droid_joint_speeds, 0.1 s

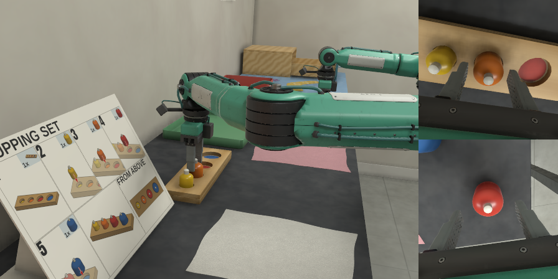R joints 111 101 -107 106 87 -94 6, 390 -631 82, 0 0 -100, 0 -100 0, 74. L joints 89 14 -92 68 89 -87 54, 703 41 62, 1 0 -100, 1 -100 0, 56. Torso joints 534. Base. Camera 386 1045 478, 25 -91 -32, -96 -28 3

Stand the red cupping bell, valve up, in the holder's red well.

[-0.17, 0.01, -0.15, 0.01, -0.06, 0.31, 0.01, 0.33, 0.13, -0.02, 0.11, -0.06, 0.07, -0.19, -0.04, 0.49, 0.001, 0.000, 0.000, 0.00]
